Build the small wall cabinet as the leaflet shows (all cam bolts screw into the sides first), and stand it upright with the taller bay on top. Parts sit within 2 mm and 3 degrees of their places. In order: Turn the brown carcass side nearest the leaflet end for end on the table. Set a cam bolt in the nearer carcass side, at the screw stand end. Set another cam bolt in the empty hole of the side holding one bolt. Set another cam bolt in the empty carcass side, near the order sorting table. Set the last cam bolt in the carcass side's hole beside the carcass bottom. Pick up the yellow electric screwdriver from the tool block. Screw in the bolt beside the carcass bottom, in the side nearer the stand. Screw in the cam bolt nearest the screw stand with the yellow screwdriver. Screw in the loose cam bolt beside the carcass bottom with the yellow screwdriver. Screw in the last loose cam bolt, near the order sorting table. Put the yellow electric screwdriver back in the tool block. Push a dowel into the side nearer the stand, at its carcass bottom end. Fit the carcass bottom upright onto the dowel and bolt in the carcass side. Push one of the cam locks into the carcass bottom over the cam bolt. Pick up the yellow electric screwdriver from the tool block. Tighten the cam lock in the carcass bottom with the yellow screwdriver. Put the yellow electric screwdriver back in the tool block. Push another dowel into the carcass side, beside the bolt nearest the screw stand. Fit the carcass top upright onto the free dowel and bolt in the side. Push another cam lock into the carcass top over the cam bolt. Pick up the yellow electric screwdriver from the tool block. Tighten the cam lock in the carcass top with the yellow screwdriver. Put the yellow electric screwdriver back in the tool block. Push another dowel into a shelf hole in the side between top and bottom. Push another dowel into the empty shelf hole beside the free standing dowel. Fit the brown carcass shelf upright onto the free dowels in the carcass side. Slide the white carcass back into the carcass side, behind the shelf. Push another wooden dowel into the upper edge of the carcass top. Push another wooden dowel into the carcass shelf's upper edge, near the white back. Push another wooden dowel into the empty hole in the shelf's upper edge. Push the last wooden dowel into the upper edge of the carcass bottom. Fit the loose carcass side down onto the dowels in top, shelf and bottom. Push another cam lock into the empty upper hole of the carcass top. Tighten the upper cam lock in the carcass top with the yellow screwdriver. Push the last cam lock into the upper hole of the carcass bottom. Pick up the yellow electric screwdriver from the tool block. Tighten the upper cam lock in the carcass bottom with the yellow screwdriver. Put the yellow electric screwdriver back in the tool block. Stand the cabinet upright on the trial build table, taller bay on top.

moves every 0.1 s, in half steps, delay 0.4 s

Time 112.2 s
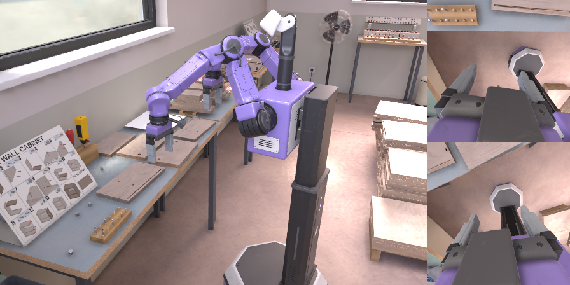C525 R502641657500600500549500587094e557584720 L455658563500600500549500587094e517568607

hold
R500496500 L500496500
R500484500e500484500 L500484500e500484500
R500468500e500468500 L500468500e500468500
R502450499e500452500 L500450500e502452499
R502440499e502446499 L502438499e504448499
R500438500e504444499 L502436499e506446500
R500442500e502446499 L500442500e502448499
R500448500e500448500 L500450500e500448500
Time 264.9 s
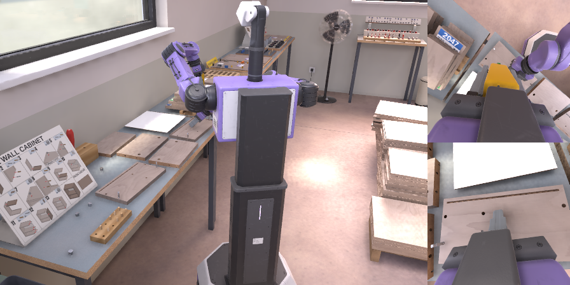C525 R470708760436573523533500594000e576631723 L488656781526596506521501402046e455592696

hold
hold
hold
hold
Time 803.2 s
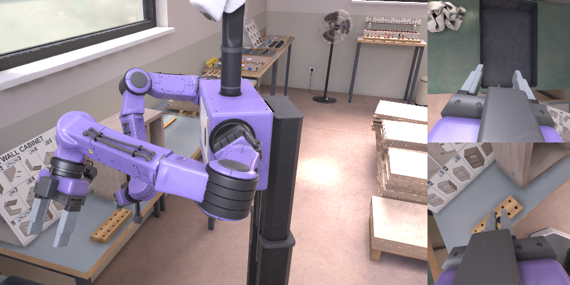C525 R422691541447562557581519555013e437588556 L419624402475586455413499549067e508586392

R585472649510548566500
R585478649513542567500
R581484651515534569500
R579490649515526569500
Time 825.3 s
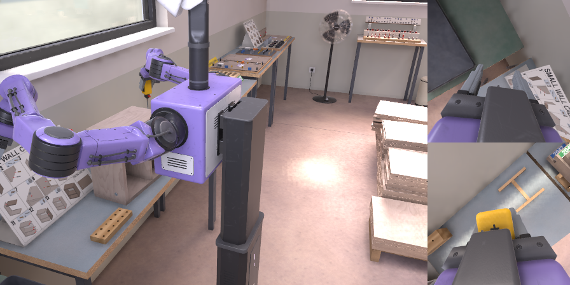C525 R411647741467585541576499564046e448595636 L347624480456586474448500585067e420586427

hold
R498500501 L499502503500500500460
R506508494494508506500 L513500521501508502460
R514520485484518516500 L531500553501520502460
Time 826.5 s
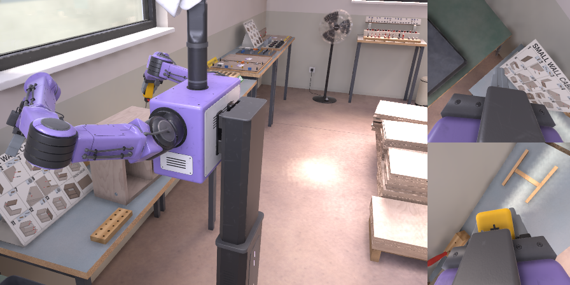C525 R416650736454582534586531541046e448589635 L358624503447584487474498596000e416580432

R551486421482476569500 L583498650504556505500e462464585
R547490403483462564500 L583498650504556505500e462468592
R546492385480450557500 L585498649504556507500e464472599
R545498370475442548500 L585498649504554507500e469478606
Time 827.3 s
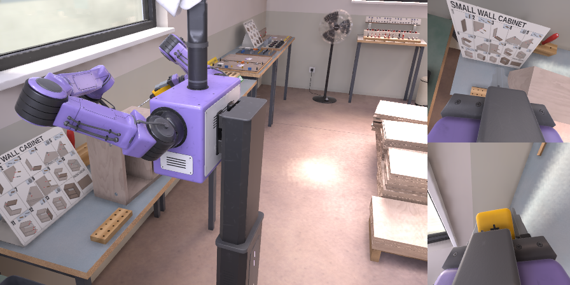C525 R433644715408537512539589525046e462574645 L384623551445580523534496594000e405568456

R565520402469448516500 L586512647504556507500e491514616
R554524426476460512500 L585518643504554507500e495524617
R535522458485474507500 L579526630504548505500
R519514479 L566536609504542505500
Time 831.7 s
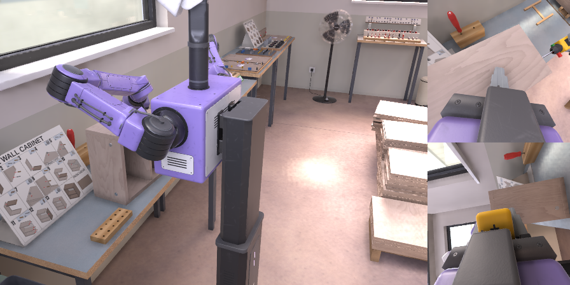C525 R450650671416500445499600500046e493576663 L420637612470573561590501544000e400574506

R487500485499498496500
hold
hold
R497498503
R504498520500498494500
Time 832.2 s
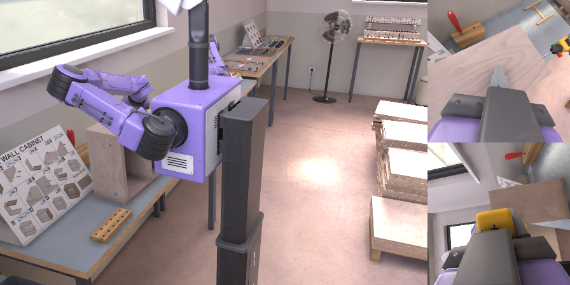C525 R450650671416499445498600501046e494576663 L420637612469573561590501544000e400574506

R511498536
R516500545499498496500 L499522498
R515500535
hold
R499500504
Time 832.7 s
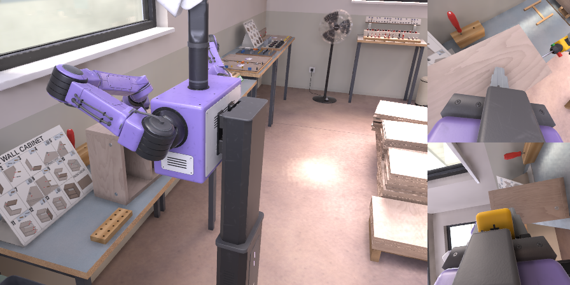C525 R450650671417500444500600500046e493576663 L420637612470573562590501543000e400574507

hold
hold
R471502522510500497500 L499500498
R440504544518500492500 L498478501499500498500
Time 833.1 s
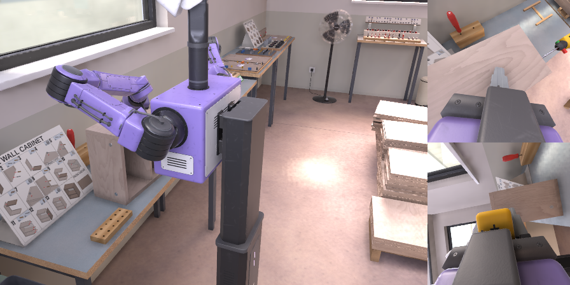C525 R453650677418502443502600500046e496578664 L420637613470573562590500543000e400574506

R405506566530498488500 L494456506506500498500e500492487
R386506576537498484500 L486434515515500500500e495494478
R372506580543500482500 L479420526530502497500
R365508578545500482500 L470404539546504494500
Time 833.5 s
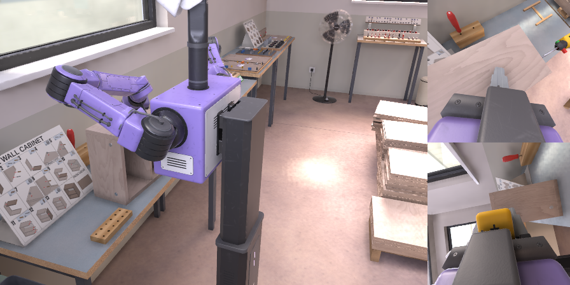C525 R452650678417502444502600501046e495578664 L420637612470573562590500543000e400574507

R360510574546500481500 L466386544562512489500
R355510565549498482500 L465372542569520487500e460568441
R350508549553498481500 L474364525570530482500e459580431
R353506532555500481500 L485368505564538482500e467576429
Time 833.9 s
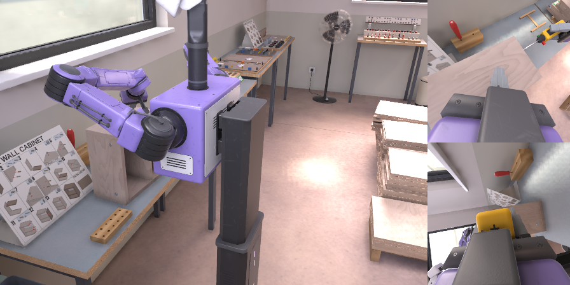C525 R432652693420524445512596524046e476584659 L418626616472566569590494542000e398574502

R376504514547502483500 L496396482548540485500e481546433
R408502500536502487500 L505430469531536490500e495504439
R432500492528500489500 L514456464517534493500e512452446
R443500491525500492500 L517462467513530494500e537392453
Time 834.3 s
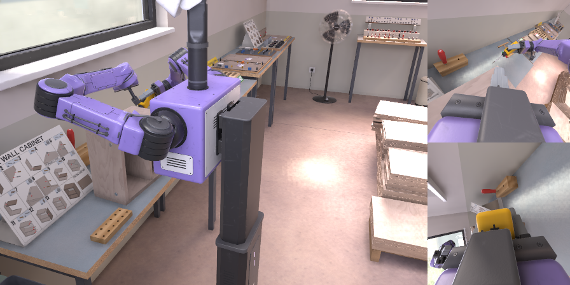C525 R410654703424544452520586548046e466591655 L413607623483540590593475528000e393582494

R441500487525500492500 L513462467511530494500e573338464
R436502476528500489500 L506474446503534495500e604320469
R427500462532498488500 L504492419491540497500e604352469
R421500449536498487500 L504510398479544498500e584402467
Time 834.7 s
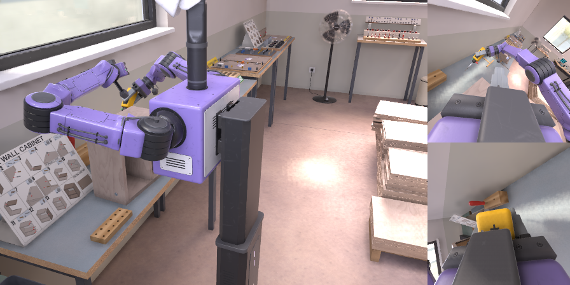C525 R391655703429561465527569567046e458593649 L412593619507520598594465501000e392585483

R411498432541498485500 L496536380463542501500e570434470
R403502411545498482500 L483562367449538506500e563448474
R400502397546498481500 L467580362440526510500e561452481
R406500387546498481500 L456586361435516514500e556458491
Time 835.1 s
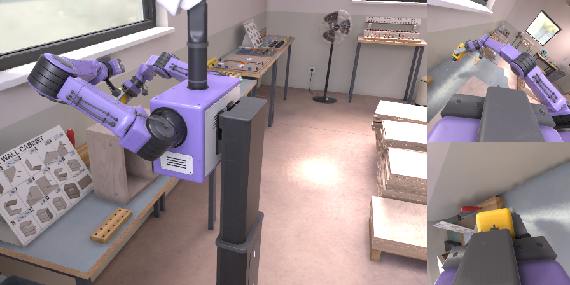C525 R380656700433570475530556577046e452592641 L414588611526517595591462481000e406558477

R414498387543500484500e466498379 L447586364434506517500e554462498
R423498390539498485500e478498398 L436584365434500517500e551466509
R438496409532498488500e490498428 L428580365435492519500e552466517
R452496427524498490500e494500449 L422572367437486520500e550468524
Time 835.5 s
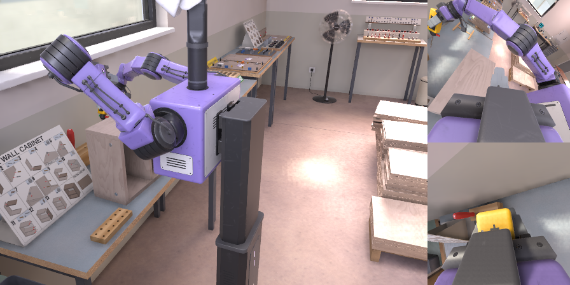C525 R364657686441581493534532589046e442589624 L412596589545539580586457472000e417548471

R472498457515500495500e497498471 L418564366438480524500
Re498500486 L416558365438476524500
L412550362441474525500
L412542360441472527500
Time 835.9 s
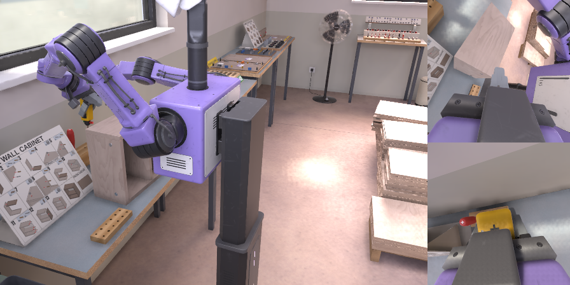C525 R350657667449585513535506594046e438589605 L401610565541570559589457488000e427542471

L413530364446470528500
L419524370450470528500e531488566
L434514391459474523500e527492565
R502496499 L450508415467480521500e519496555
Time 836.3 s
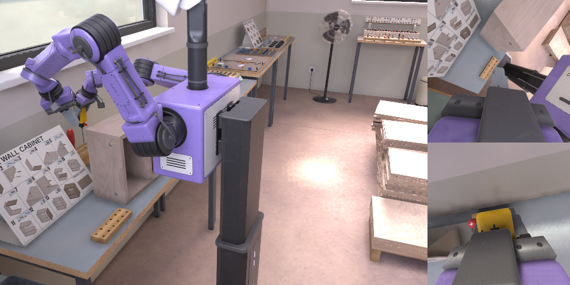C525 R346657662451585519535499594046e437589601 L384621538522592531594471518000e436536478

L472504450479488513500e510500532
L486504477e504500518
hold
hold
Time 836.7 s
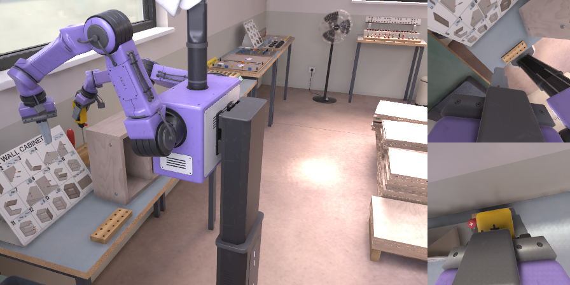C525 R346657662451585519535499594046e437589601 L372624519506599509592491538000e440535485

hold
hold
hold
hold
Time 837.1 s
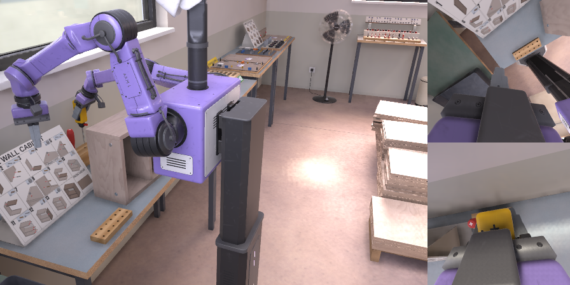C525 R346657662451585519535499594046e437589601 L368625512501600500590499544000e441534489

R504496499 L502502499
hold
R504496499
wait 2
L500500500
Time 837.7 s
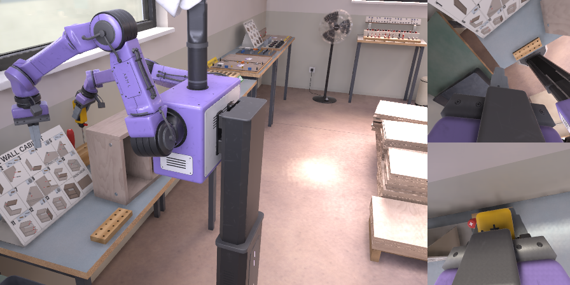C525 R347657662451585519535499594046e437589601 L368625512501600500590499544000e441534490

R502504499
R501516497e499500509
R501524496499500498500e500500515
R501522496e500498515
R501516497e501498510
R504512499e500498508
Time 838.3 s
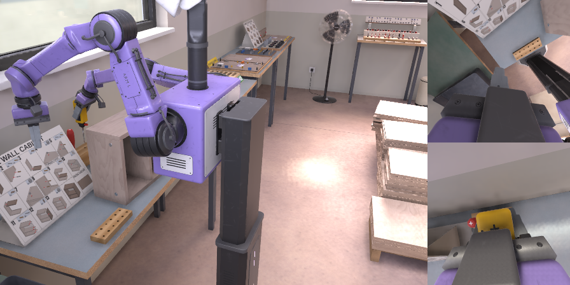C525 R347657662451585519535499594046e437589601 L368625512501600500590499544000e441535490

R502510499e500500508
R502508499e501498510
R502506499e500498506
R502504499e501498502
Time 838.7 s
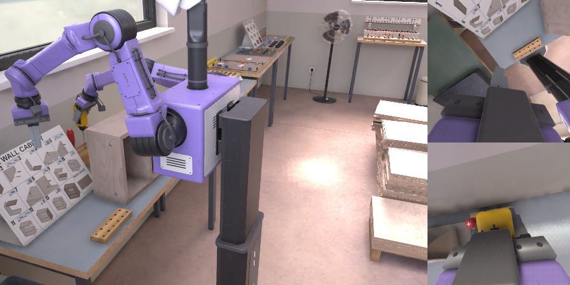C525 R347661661452586518535499594046e437589603 L368625512501600500590499544000e441534490

Re501498502
hold
hold
hold
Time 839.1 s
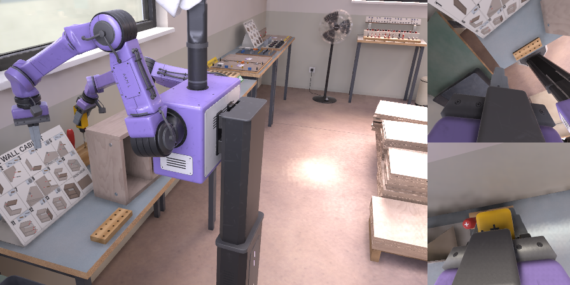C525 R347664662452585519535499594046e438589604 L368625512501600500590499544000e441535490

R502514499
R502532499
R502548499
R502548499
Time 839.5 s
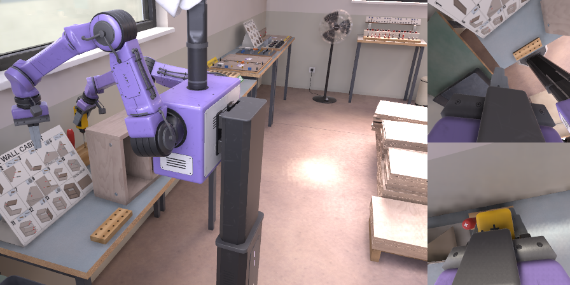C525 R347664662451585519535499594046e438589605 L368625512501600500590499544000e441535490

R504544499
R504536499
R504528499
R504522499500498500516
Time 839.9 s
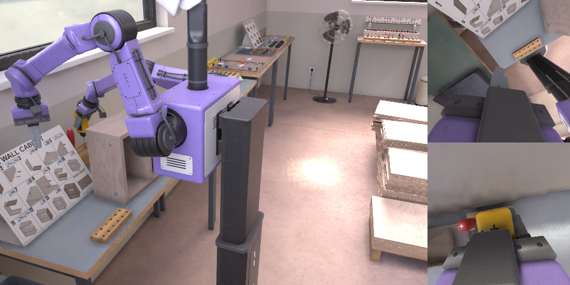C525 R347670661451585519535499594046e437592606 L368625512500600500590500544000e441535490

R504514499
hold
hold
hold
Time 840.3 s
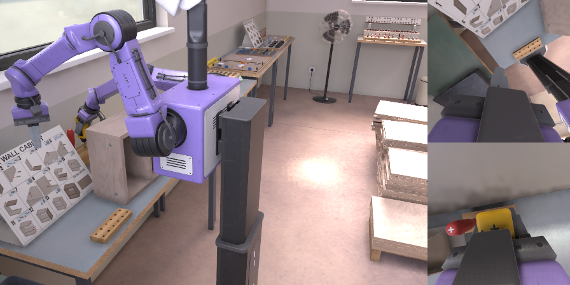C525 R347677662451585519535499594046e437596607 L368625512500600500590499544000e441535490

hold
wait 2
R499500498
hold
hold
